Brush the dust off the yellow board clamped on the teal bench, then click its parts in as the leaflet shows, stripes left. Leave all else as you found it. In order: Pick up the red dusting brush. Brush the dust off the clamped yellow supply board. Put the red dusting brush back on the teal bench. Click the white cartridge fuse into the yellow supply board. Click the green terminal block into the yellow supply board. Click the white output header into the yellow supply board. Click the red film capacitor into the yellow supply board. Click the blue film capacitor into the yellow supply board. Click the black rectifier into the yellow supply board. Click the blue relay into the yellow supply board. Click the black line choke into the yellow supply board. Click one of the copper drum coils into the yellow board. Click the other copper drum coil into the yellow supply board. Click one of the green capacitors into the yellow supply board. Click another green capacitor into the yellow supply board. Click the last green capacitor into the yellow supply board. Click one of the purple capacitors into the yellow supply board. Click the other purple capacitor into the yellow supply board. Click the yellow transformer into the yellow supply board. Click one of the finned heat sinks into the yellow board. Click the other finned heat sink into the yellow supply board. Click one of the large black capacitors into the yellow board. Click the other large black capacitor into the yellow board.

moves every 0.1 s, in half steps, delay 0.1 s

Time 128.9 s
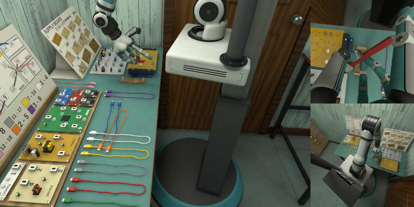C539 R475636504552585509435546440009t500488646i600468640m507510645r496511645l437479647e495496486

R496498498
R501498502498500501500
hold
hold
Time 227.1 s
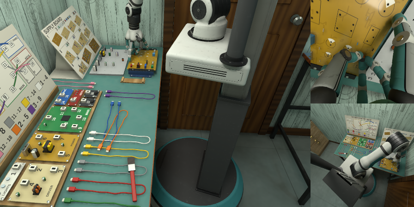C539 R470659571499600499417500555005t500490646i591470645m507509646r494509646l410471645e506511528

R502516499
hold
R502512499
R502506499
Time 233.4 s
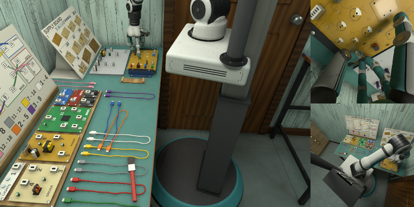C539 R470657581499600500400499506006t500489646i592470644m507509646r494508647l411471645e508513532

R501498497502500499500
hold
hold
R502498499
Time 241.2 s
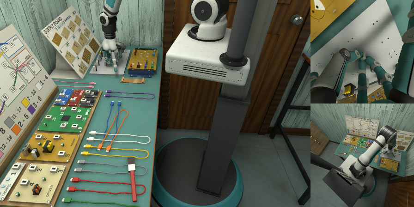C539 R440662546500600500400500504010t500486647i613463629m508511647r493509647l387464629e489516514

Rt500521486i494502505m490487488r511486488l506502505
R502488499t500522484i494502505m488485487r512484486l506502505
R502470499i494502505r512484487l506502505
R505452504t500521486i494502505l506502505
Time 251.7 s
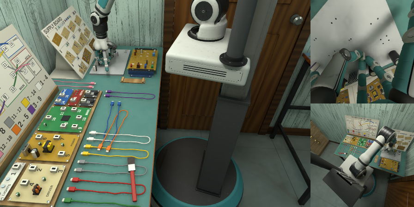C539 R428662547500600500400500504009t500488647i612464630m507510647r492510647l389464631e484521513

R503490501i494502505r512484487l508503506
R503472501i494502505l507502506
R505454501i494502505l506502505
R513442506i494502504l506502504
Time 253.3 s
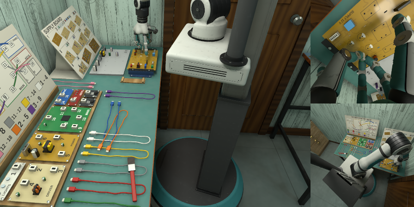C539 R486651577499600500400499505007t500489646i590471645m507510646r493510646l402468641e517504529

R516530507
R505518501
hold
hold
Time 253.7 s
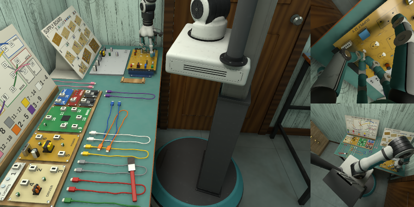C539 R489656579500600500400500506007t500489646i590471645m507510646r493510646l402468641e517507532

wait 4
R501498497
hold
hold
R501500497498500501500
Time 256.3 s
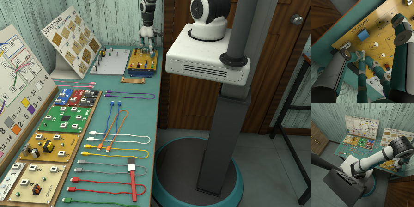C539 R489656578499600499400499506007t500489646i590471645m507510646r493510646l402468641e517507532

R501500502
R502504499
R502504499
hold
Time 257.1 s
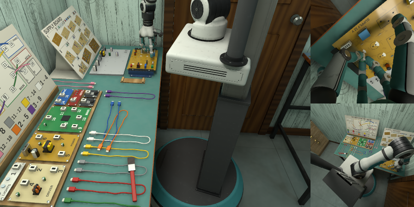C539 R489656579499600499400499506007t500489646i590471645m507510646r493510646l402468641e517507533

R504498495
hold
R502500499
R502504499
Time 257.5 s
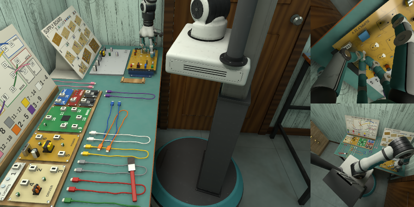C539 R489657578499600499400499506007t500489646i590471645m507510646r493510646l402468641e517507533

R502506499
R502504499
R502506499
R502508499
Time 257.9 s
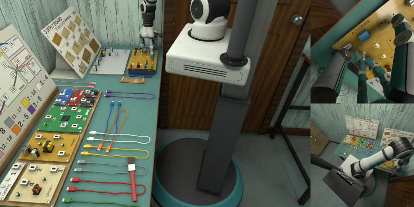C539 R489657579499600499400499506007t500489646i590471645m507510646r493510646l402468641e517508533

hold
R502508499498500501500
R501510497
R502512496
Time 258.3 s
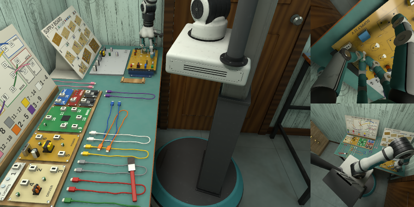C539 R489658579498600498400498506007t500489645i590471645m507510646r493510646l402468641e517508533

R502514496
Rr511484488
R503514498
hold
R500498500500500500500
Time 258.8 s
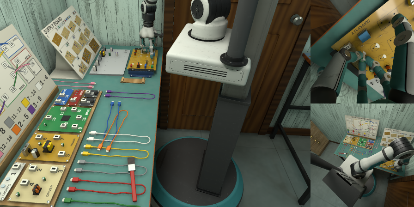C539 R489658579498600498400498506007t500489645i590471645m507510646r493509646l402468641e517509534

hold
Rt500521485m488483487r512484487
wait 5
R502498499
hold
hold
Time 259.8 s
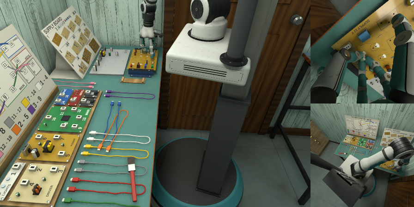C539 R489658579498600498400498506007t500489645i590471645m507510646r493510646l402468641e517508533

hold
Rt500513492m492490493r508490493l499500499
Rt500502499m499498499r501498499l499500500
Rt500499500m500501500r500501500
Rr500501500
Rt500500499m500500499r500500499l499500500
Rt500500499m500501499r499501499l501500501
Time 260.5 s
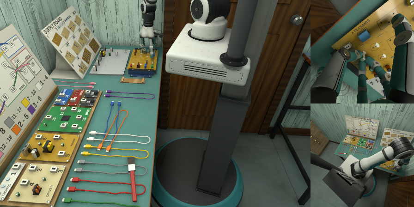C539 R489657579498600498400498506011t500487646i590471645m508511647r492511646l402468641e517508533

Rt500498499m501502499r498502499l501500500
Rm501502500
R500492500m501501500r499501500
R499476498t500499501i510497495r500501501l494498496
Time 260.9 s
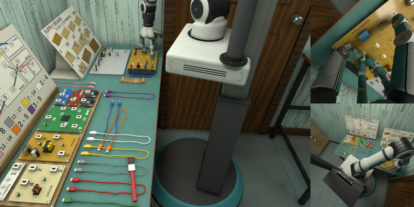C539 R489658579498600498400498506015t500485645i590471645m509513646r491513645l403468641e517508533

R487460498t500499501i513496492l490497493
R461452498t500499501i513496492m501501501r500500501l488496491
R429458498t500499501i512496491l491497492
R400478497502498499500i510497492l494498495
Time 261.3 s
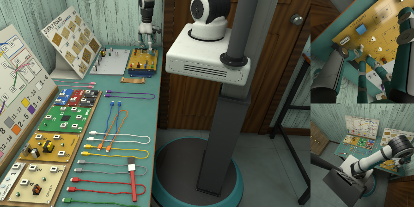C539 R483649579498600499400498506017t500484646i603467637m510513646r490513646l392465634e515504528

R381492497i508497494l497499497
R374498497
R374498497500500500500i503499498l497499497
R376498496502498499500r500501500l497499497
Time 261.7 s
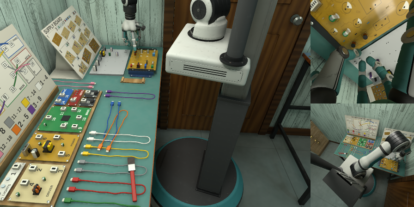C539 R457648578499600499400499505018t500483647i612463630m510514647r490513647l390464632e502512526

R381504497
R397516497l497499497
R424528497
R460534499501500502500
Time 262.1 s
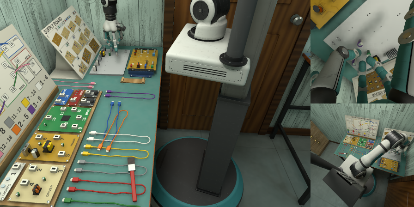C539 R433650578501600500400501504018t500483647i612464630m510514647r490514647l389464631e491524525

R487532501
R500518500
hold
R502498499
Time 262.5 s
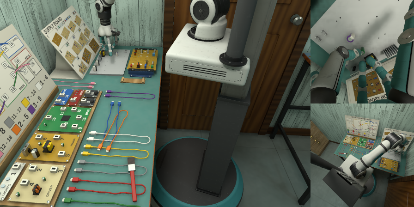C539 R429656578500600500400500504018t500483647i612464630m510514647r490514647l389464631e489528526

hold
R502498499
hold
hold
R502510499
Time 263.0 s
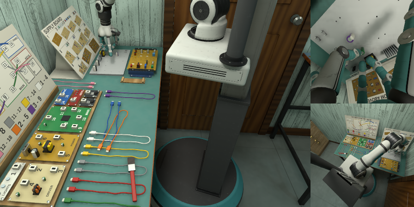C539 R429656578500600500400500504018t500483647i612464630m510514647r490514647l389464631e489528526

R502524499
R503530498
R502526499
R502514499
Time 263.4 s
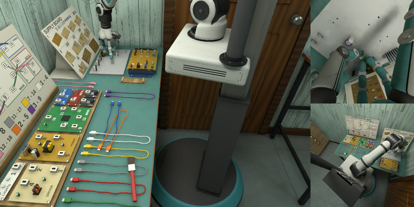C539 R429662578500600500400500504018t500483647i612464630m510514647r490514647l389464631e488532527

R502502499
hold
hold
Rt500502500m499498500r501498500
Rt500506500m497496500r503496500
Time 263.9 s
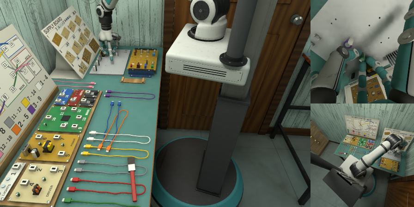C539 R429662578500600500400500504017t500484647i612464630m510514647r491514647l389464631e488533527

Rm497495500r503496500
Rt500506500m496495500r503495500
Rt500505498m497496498r502496498l498500498
Rt500513491i499500501m493490492r507490492l501500500
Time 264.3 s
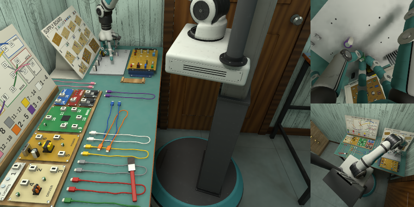C539 R429662578500600500400500504010t500488648i612464630m508511648r492511648l389464631e488532527

Rt500521485i496501504m488484487r511484487l504501503
Rt500523483i493502506m487483485r513483486l505502504
R502494499i493503506m488484486l505502504
R502480499t500521485i494502505l503501502
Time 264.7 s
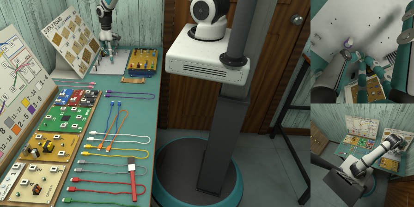C539 R429662578500600500400500504007t500490646i606465636m507509646r493510646l398467639e488532527

R502462499i495502504m488484487
R507454500500508500500
R514458501500522500500i497501502l498499499
R530468503500544500500
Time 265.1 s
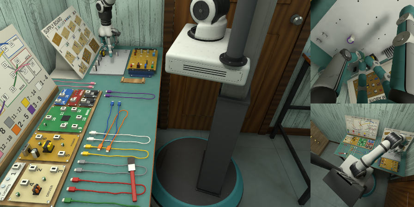C539 R431654578500600500401500512007t500490646i601467639m507510646r493510646l403468642e490526526

R544478506500566500500
R549486508500576500500i498501501
R548490506500578500500
R550494505499578498500i497501502
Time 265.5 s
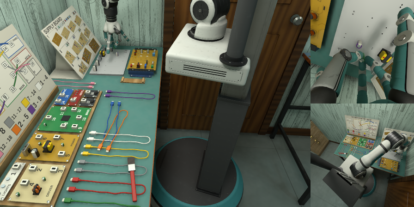C539 R440650579500600501421500561007t500490646i598468641m507510646r493510646l400467640e495520526

R550496505500578500500i496501502m487484487
R549498508500580500500
R549498508500580500500
R548498506500578500500i497501501
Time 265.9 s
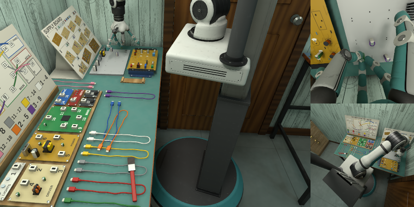C539 R451650581500600500469500595007t500490646i594470643m507510646r493510646l400467640e500516528

R550498505500578500500
R550498505500578500500i497501502
R548498506500578500500i497501501
R548498506500578500500
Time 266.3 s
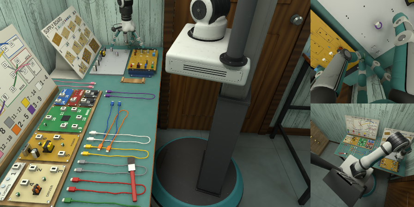C539 R461650582500600500527500596007t500490646i591471645m507510646r493510646l400467640e505512529

R550498505500580500500
R550498505500580500500
R548500506500578500500
R548500506500578500500
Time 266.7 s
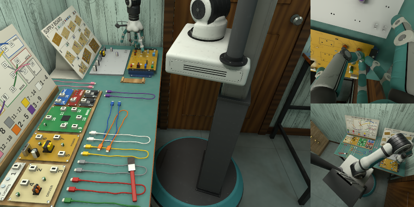C539 R472650584500600500577500564007t500490646i589471645m507510646r493510646l400467640e510510530

R549502508500578500500
R550508505500578500500
R547514504502574499500
R535520504502556499500
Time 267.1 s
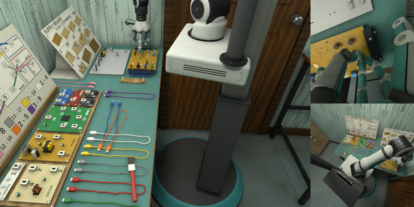C539 R482652586500600500599500511007t500490646i589471645m507510646r493510646l400467640e515509532

R522522501500536500500
R511516498
R503504498500504500500
hold
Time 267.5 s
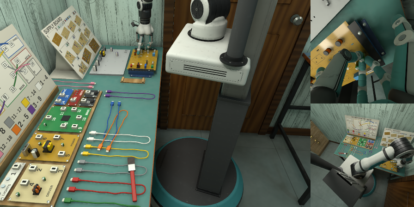C539 R485656586500600500600500494007t500490646i589471645m507510646r493510646l400467640e515511534

hold
hold
R502500499497500499500
hold
R500502500
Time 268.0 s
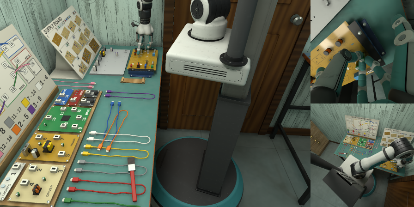C539 R485656586500600499600500494007t500490646i589471645m507510646r493510646l400467640e515511535

R500504500
R501504497
R501502497
hold
